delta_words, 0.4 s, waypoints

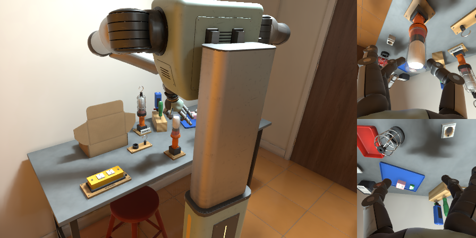R 218 556 1323, -8 95 29, -73 14 -67, 106, tips 0 -64 145, 23 102 129, 0 60 147, -23 103 129. L 12 536 1133, 13 89 43, -97 2 25, 44, tips 0 31 145, 23 -83 144, 0 -31 147, -23 -83 144. Camera 1518, 2 43 90, 100 -5 0

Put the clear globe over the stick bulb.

R right 65 down 24 away 26 tipnear 8 ccw 43 tipright 12 close 25t500510500i500500500m500482500r500500500 L left 5 up 28 near 4 tipaway 0 open 21t500511500i500488492m500491500r500485489
